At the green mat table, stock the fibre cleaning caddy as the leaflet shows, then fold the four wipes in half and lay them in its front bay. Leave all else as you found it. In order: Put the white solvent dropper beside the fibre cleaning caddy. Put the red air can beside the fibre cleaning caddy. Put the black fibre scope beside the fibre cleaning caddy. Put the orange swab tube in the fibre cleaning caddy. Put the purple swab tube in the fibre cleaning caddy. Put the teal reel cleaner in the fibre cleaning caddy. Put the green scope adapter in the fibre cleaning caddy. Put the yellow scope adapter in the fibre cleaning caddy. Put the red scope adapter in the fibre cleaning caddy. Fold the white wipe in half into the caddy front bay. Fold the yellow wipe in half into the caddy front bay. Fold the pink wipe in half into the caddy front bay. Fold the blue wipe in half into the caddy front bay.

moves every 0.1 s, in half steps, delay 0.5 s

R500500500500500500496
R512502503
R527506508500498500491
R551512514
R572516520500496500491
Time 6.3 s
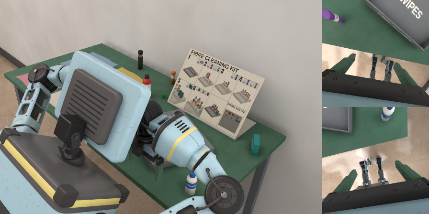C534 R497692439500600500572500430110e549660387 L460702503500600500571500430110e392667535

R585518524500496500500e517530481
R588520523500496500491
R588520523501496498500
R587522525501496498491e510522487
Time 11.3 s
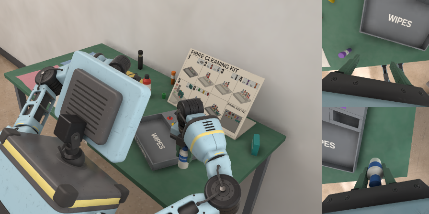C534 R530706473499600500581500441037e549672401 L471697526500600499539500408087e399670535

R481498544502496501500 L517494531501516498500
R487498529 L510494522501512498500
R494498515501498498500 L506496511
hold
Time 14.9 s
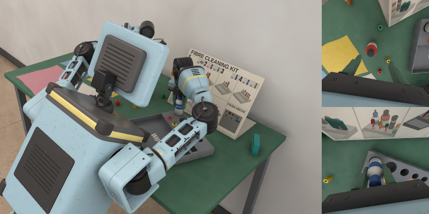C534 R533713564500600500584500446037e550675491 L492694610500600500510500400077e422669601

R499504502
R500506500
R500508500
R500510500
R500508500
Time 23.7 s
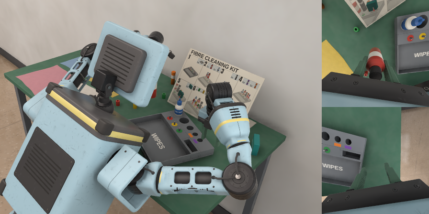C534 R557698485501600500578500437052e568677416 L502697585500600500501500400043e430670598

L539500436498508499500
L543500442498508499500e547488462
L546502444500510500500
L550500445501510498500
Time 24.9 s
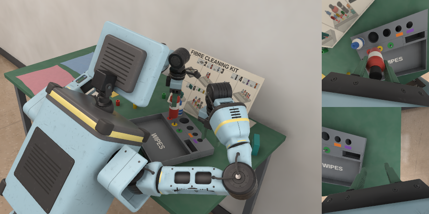C534 R558698485501600500578500437052e568677416 L528698547499600500484500401043e459666576

L499514502500500500500
hold
L500500500
hold
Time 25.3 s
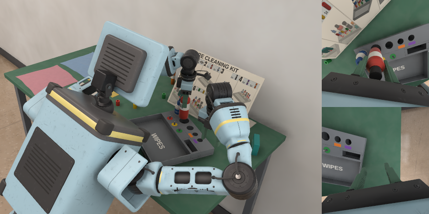C534 R558698485501600500578500437052e568677416 L539702551500600500484500401043e466668567

hold
L501502498
L502504495
L501504492
L501502494
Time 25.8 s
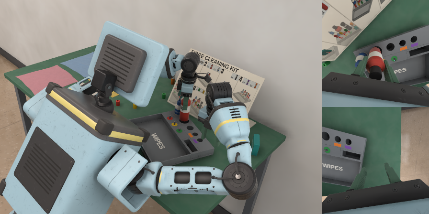C534 R557698485501600500578500437052e568677416 L539705552500600500484500401043e466670568

L501502498
hold
L500500500
hold
hold
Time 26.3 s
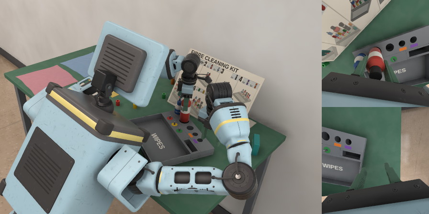C534 R557698485501600500578500437052e568677416 L540705551500600500484500401043e467670567

hold
L502500501
L501504503
L499508502
L500508500
L500508500
L500508500
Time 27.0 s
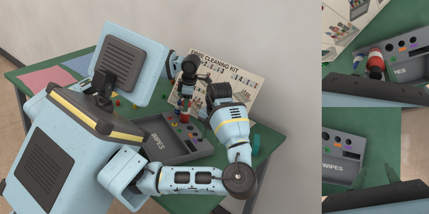C534 R557698485501600500578500437052e568677416 L540706550500600500484500401043e467670567

L500508500
L500506500
L500506500
L500508500
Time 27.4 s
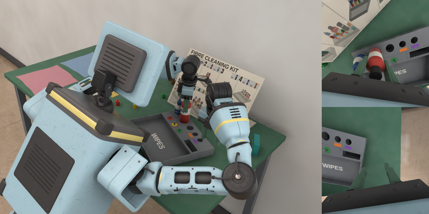C534 R557698485501600500578500437052e568677416 L540708551500600500484500401043e467671568

L500508500
L500508500
L500508500
L500508500
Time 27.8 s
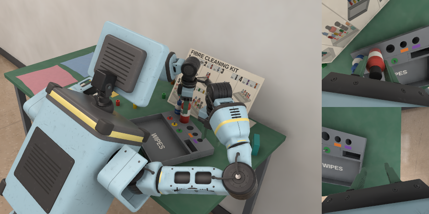C534 R557698485501600500578500437052e568677416 L540709551500600500484500401043e467672569

L500508500
L500508500
L500508500
L500508500
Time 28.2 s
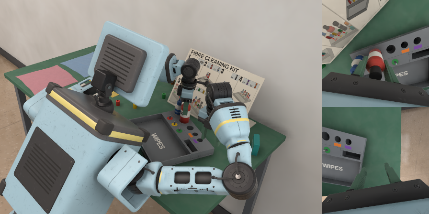C534 R557698485501600500578500437052e568677416 L540711551500600500484500401043e467673569

L500506500
L500508500
R500500500 L500510500
L500500500
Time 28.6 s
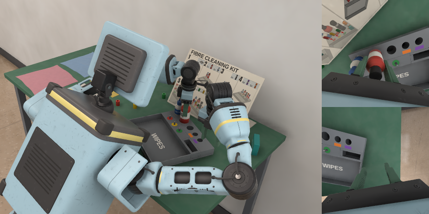C534 R557698485501600500578500437052e568677416 L540713551500600500484500401043e467674570

hold
hold
hold
hold
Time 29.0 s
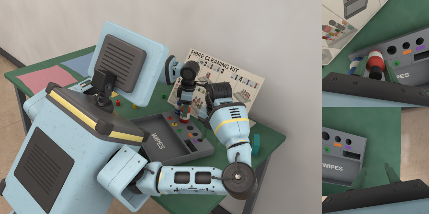C534 R557698484501600500578500437052e568677416 L540714551500600500484500401043e467674570

hold
L500500500500500500511
hold
hold
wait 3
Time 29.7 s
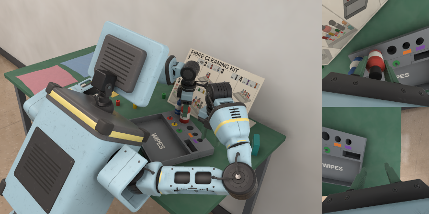C534 R557698485501600500578500437052e568677416 L540714551500600500484500401043e467675570

L500482500
L500460500
L501434498
L497418501500498500500
L484422517502492496500
L469442537503482493500e462468531
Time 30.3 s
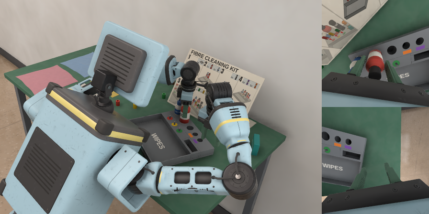C534 R557698485501600500578500437052e568677416 L540713551500600500484500401054e467674570

L454470556502474490500e446478564
L445492566500470489503e432492580
L443502567500470489500
L442502568503468488500
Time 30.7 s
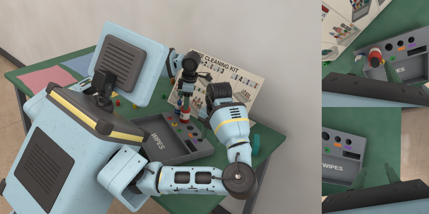C534 R557698484501600500578500437052e568677416 L540701551500600500484500401054e467668565

L444502569503468488500
L443504571501470487500
L443504571503470488500e422504549
L444504574503470488503e422506543
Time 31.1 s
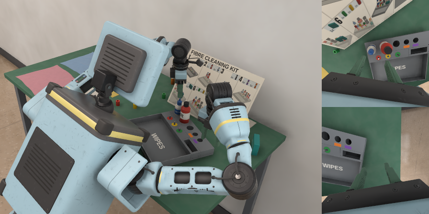C534 R557698485501600500578500437052e568677416 L531693562507600502502502400057e456664577

L447504577505472489500e425512537
L448508580505474489500e429516532
L450508581507474490500e430514526
L451510581507476490500e431516522
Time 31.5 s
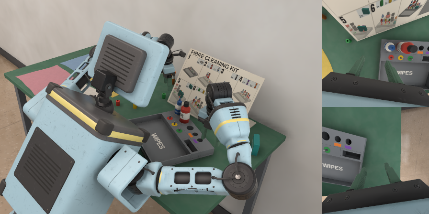C534 R557698484501600500578500437052e568677416 L518693577515599507526503403057e440666592

L453510582507478488500e435518519
L454510585509478489500e438522517
L456512586508478491500e444522513
L459512585508480491500e446520509
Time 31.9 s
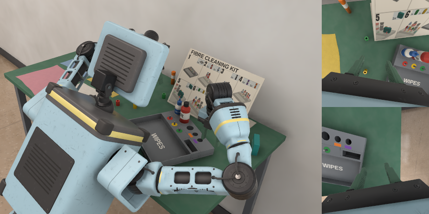C534 R557698485501600500578500437052e568677415 L506694594522596514546502411060e423668600

L458512586511482490500e451518507
L459514589511482490503e452518505
L460514587511482490500
L460514587511482490500
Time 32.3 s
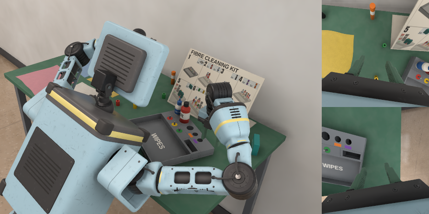C534 R557698485501600500578500437052e568677416 L494697615527593525563503422060e406673605

L460512587510482491500
L460512587510482491500
L466516588511482490500
L473520591508484491500e485514500
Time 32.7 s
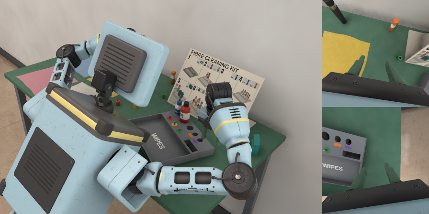C534 R557697485501600500578500437052e568677415 L485700634530588536574503432063e395678607

L486524592508486492500e505508502
L497526591510488493500
L508530582507490494500
L515528570506492496500
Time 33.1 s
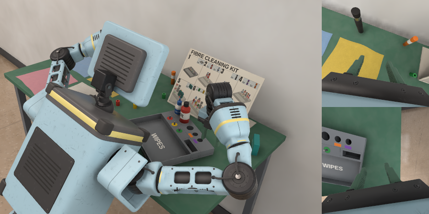C534 R557698485501600500578500437052e568677415 L478702651530584546581502442063e390681607

L515522550505494498500
L514514532
L509506515
hold
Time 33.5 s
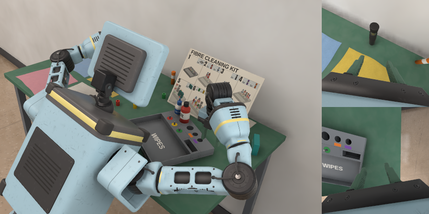C534 R557698484501600500578500437052e568677416 L474709673529578555588500452063e392685608

L500500500
hold
L502500501
L504504506
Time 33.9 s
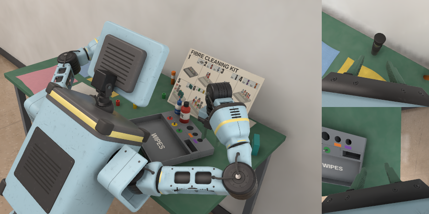C534 R557698485501600500578500437052e568677416 L476713683528577557589500455063e398687608

L505508513
L510512522
L513516530500498500496
L514518532
L514516532500500500493
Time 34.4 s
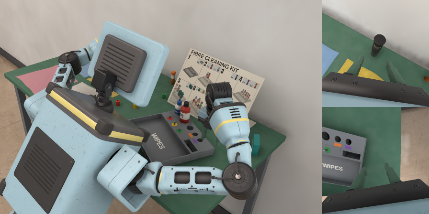C534 R557698485501600500578500437052e568677416 L477713683529577558589500455063e398687608

L515514531
L514512528501500498496
L510506522
L507504514
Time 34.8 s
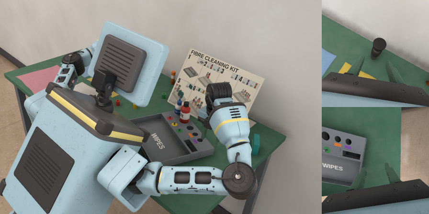C534 R557698485501600500578500437052e568677416 L479716689528577558590501456059e406688608

L504502506
hold
hold
hold
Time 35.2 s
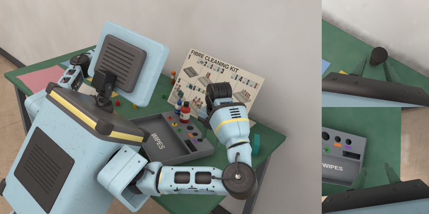C534 R557698485501600500578500437052e568677416 L482719694529577557590500456048e413689608

L500500500500500500460
L500500500500500500460
L500500500500500500460
L500500500500500500470
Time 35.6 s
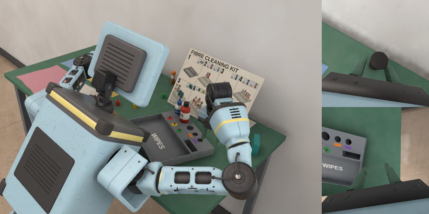C534 R557698485501600500578500437052e568677416 L482720696529577558590500456048e416689607

hold
hold
hold
hold
L499484497
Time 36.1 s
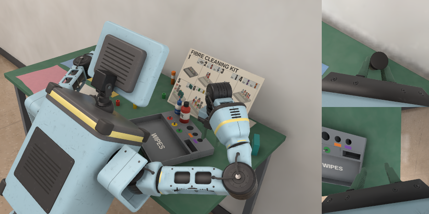C534 R557698485501600500578500437052e568677416 L482720696529576558590500456029e416689607

L497464492
L496438485e488466497
L493424475
L494430454500502500500
L498448436500504500500
L501472424500506500500
L503488414497508501500
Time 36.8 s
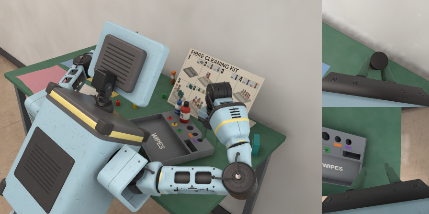C534 R557698485501600500578500437052e568677416 L482714695529577558590500456029e415685607

L504496410497508501500e452498501
L506498411500508500500e457494499
L508500412500508500500
L509500410498510499500
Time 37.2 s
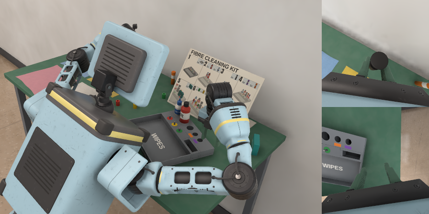C534 R557698485501600500578500437052e568677416 L481701684530576558589500454029e404681607

L511500411497510501500
L511500411499508502500
L513498410500508500500
L515498411498508499500e499490497
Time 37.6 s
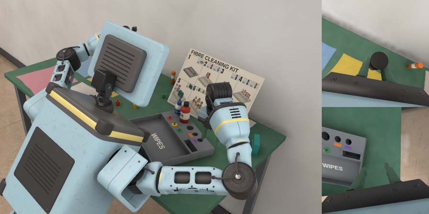C534 R557698485501600500578500437052e568677416 L482700665533576556586500449029e394681607

L516500413498508499500e503486497
L519500412500508500500e510486498
L521500411500508500500
L521500413499508502500
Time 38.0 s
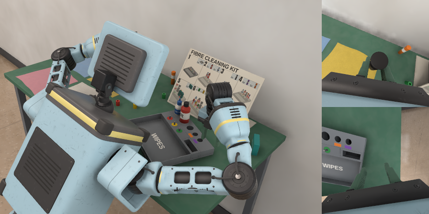C534 R557698485501600500578500437052e568677416 L485700645536576553582500443029e391681607

L520500415499508502500
L521500413500508500500
L521500413500508500500e535482496
L522500416500508500500e534474493
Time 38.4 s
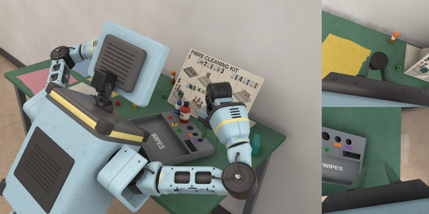C534 R557698485501600500578500437052e568677416 L488699629539576551580500439029e392678606

L522500416498508499500
L521498413498510499500
L521500413500510500500
L524500415500508500500
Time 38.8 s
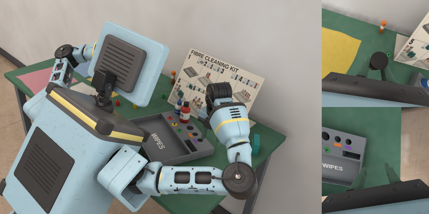C534 R557698485501600500578500437052e568677416 L493699607542576549575500434029e400675606

L529500414500508500500
L532500416500508500500e566474474
L535502419500506500500e567474471
L541502422500506500500e572478466
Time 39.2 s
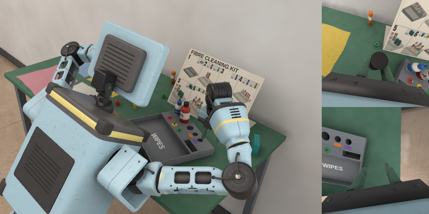C534 R557698485501600500578500437052e568677416 L497699588546577545571499429029e409670604

L545502426500506500500e571482463
L549502428500506500500e570484459
L553502429500506500500e569488456
L556502431500506500500e569492452
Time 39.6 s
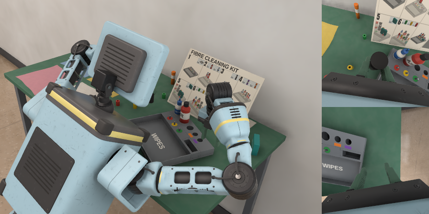C534 R557698485501600500578500437052e568677416 L504699569548577543567500425029e424665599

L557504433500506500500e566496448
L561504435501506498500e560496448
L565504441499506497500e556500446
L568504449e553506449
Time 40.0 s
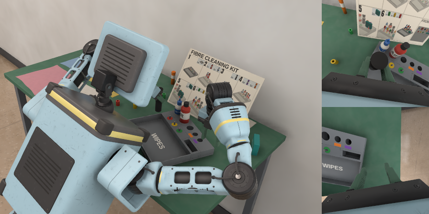C534 R557698485501600500578500437052e568677416 L512700555549577541564500423029e436662592

L574504476500504500500e544512458
L578506506e533514471
L569514526
L553520530
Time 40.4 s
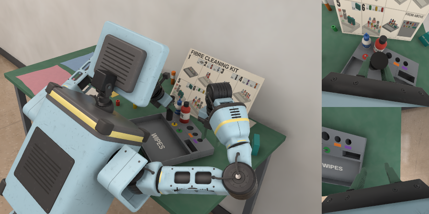C534 R557698485501600500578500437052e568677416 L525701540551577539561500420029e451661580

L528524521
L508526512
L499516506
L499506502
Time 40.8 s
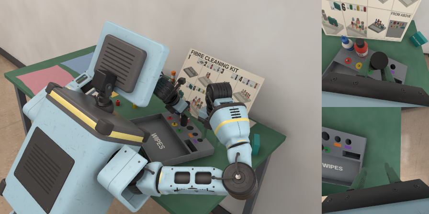C534 R557698484501600500578500437052e568677416 L543703535552577537559500419029e462664570

hold
hold
L498500499
L496502500
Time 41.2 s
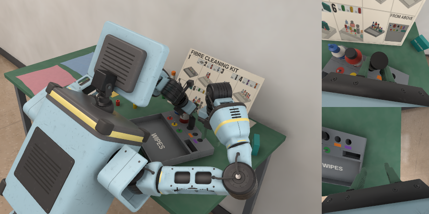C534 R557698485501600500578500437052e568677416 L549708539552577537558500419029e463668571

L494504499
L496504498
L498502499
hold
hold
